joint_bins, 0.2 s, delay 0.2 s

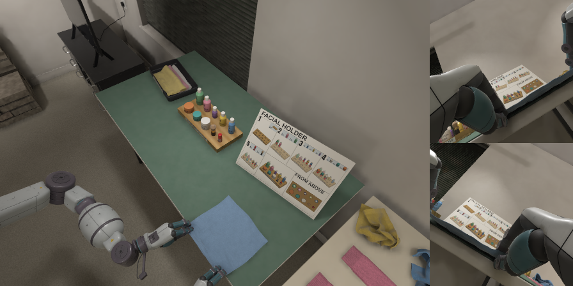R joints 41 37 -3 113 13 -17 26, 817 -336 14, 84 14 -53, 52 9 85, 0, tips 22 49 154, 30 67 155, 6 63 155. L joints 93 22 -83 106 -37 -70 90, 822 -136 13, 84 -15 -52, -51 10 -85, 0, tips 19 -48 154, 26 -63 155, 6 -61 154. Torso joints 278. Base. Camera 698 -482 1054, 37 48 -80, 79 -62 -1

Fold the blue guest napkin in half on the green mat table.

139 139 124 135 139 104 132 1 128 128 128 128 128 128 128 128 128 138 127 134 135 155 123 114 0 128 128 128 128 128 128 128 128 128 128 128 128 128
